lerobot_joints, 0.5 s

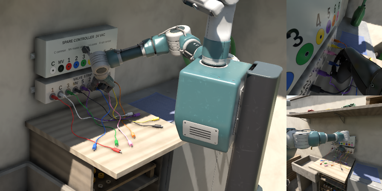R joints 92 50 -112 82 54 -83 158, 638 -393 99, 47 -6 -88, -29 -95 -8, 1, tips 17 36 106, 18 58 107, 6 45 63, -10 43 55, -22 42 51. Torso joints 727. Base. Camera -255 1251 864, 35 -86 -38, -91 -41 9
{"j1.pos": 91.6, "j2.pos": 49.7, "j3.pos": -112.1, "j4.pos": 81.9, "j5.pos": 53.9, "j6.pos": -83.0, "j7.pos": 158.4, "grip.pos": 1, "thumb_x.pos": 17.3, "thumb_y.pos": 35.6, "thumb_z.pos": 105.6, "index_x.pos": 18.4, "index_y.pos": 58.1, "index_z.pos": 107.4, "middle_x.pos": 6.1, "middle_y.pos": 45.2, "middle_z.pos": 62.7, "ring_x.pos": -10.2, "ring_y.pos": 43.3, "ring_z.pos": 55.5, "little_x.pos": -22.1, "little_y.pos": 42.1, "little_z.pos": 50.7, "t1.pos": 726.8, "forward.pos": 0.0, "left.pos": 0.0, "turn_left.pos": 0.0}

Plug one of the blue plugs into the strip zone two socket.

{"j1.pos": 91.5, "j2.pos": 48.6, "j3.pos": -111.7, "j4.pos": 79.6, "j5.pos": 55.1, "j6.pos": -83.2, "j7.pos": 157.0, "grip.pos": 0, "thumb_x.pos": 18.4, "thumb_y.pos": 44.5, "thumb_z.pos": 101.6, "index_x.pos": 19.8, "index_y.pos": 50.0, "index_z.pos": 102.6, "middle_x.pos": 6.1, "middle_y.pos": 45.2, "middle_z.pos": 62.8, "ring_x.pos": -10.3, "ring_y.pos": 43.5, "ring_z.pos": 55.1, "little_x.pos": -21.7, "little_y.pos": 42.1, "little_z.pos": 50.9, "t1.pos": 726.8, "forward.pos": 0.0, "left.pos": 0.0, "turn_left.pos": 0.0}
